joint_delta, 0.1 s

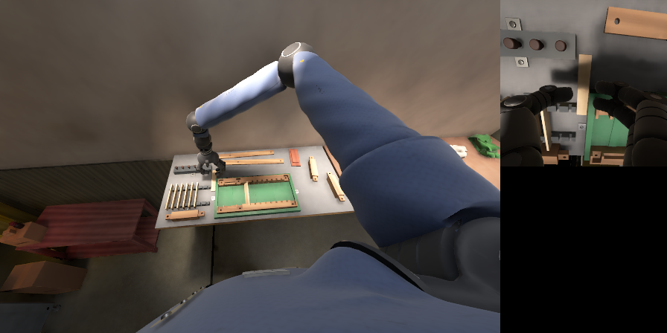R joints 93 11 -122 89 -58 3 -90, 758 35 56, 0 0 -100, -19 -98 0, 33, tips 0 -29 159, 15 27 160, -15 27 160. Torso joints 926. Base. Head -15 50. Camera 133 -24 836, 61 -16 -78, -26 -97 0

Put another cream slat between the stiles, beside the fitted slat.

R498499499498502498499499t500500499i500500500m500501500
